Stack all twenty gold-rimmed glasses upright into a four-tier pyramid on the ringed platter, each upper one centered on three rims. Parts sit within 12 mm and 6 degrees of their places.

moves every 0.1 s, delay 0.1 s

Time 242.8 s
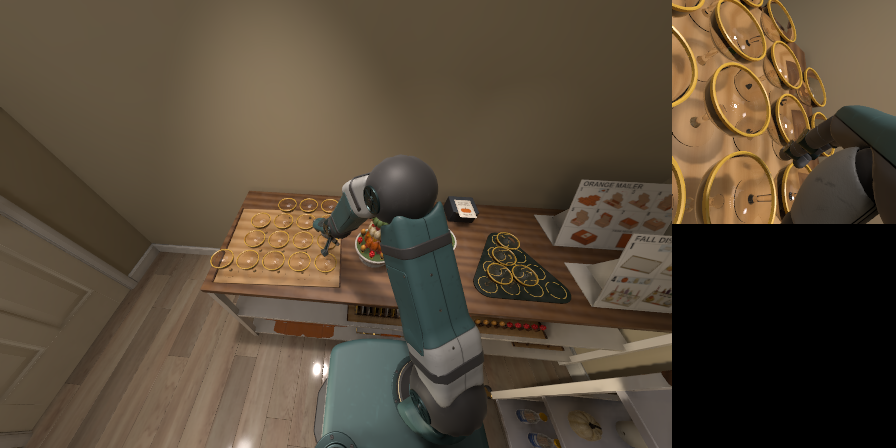C550 R489679384521595523427500569090t515494625i521597627m504600625e520553312

R500521500
R500518500
R500510499
Ri500507498
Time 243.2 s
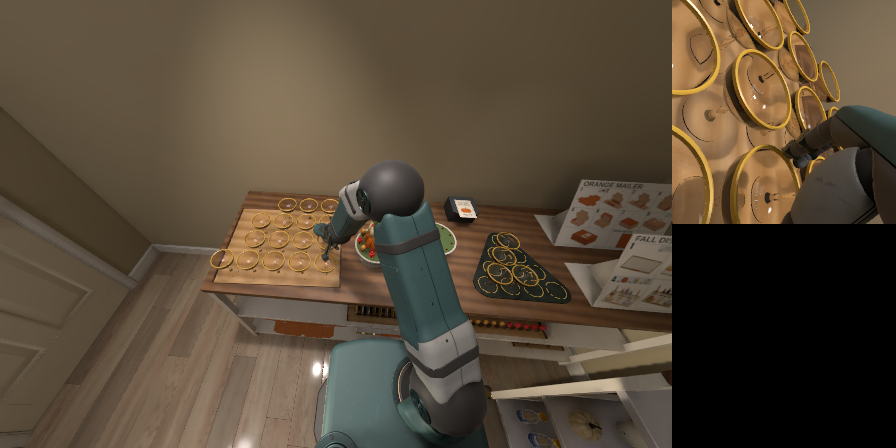C550 R489686383521595523427500569090t515494625i521597627m504600625e519558315

hold
R500500500i500503498
hold
Ri500499500
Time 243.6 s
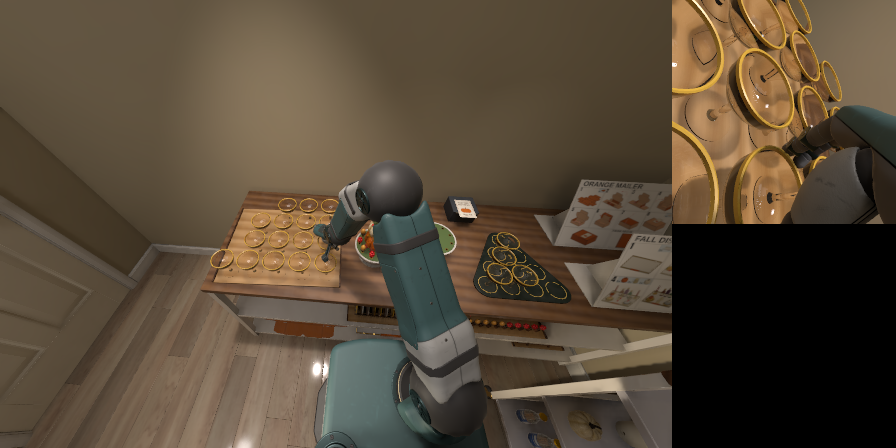C550 R489686383521595523427500569091t515494625i521599626m504600625e519558315

hold
R500500501i501506498
Ri501507498
Ri500504498
Ri500502499
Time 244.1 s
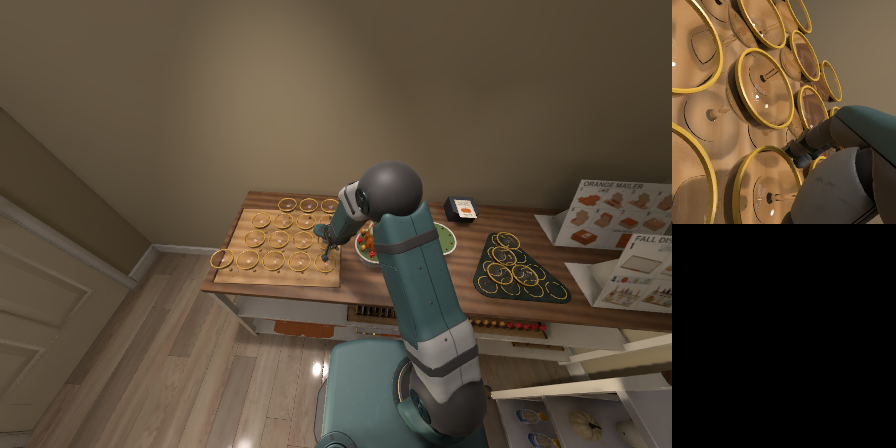C550 R489686384521595523427500569091t515494625i521600626m504600625e519558315

hold
Rt500504500i500501499m500495500
hold
Rm500495500
